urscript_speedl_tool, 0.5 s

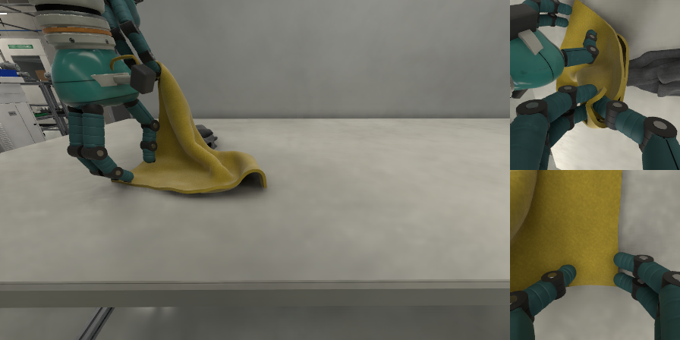R -188 109 263, 3 99 10, -28 11 -95, 38, tips 0 -28 146, 12 27 147, -12 27 147. L -175 -21 343, 41 88 -23, -12 30 95, 0, tips 0 6 142, 12 -6 144, -12 -9 145. Base. Head 0 25. Camera 938, 0 42 91, 100 0 0

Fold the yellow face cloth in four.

speedl(in_tool([0.001, -0.001, 0.010, -0.07, 0.01, 0.00]), a=5) # right
rq_move(178) # right
set_thumb([0.000, 0.000, 0.000]) # right
set_index([0.000, 0.000, 0.000]) # right
set_middle([0.000, 0.000, 0.000]) # right
speedl(in_tool([0.000, 0.000, 0.000, 0.00, 0.00, 0.00]), a=5) # left
rq_move(255) # left
set_thumb([0.000, 0.000, 0.000]) # left
set_index([0.000, 0.000, 0.000]) # left
set_middle([0.000, 0.000, 0.000]) # left
set_base([0.000, 0.000, 0.000])
set_head([0.00, 0.00])
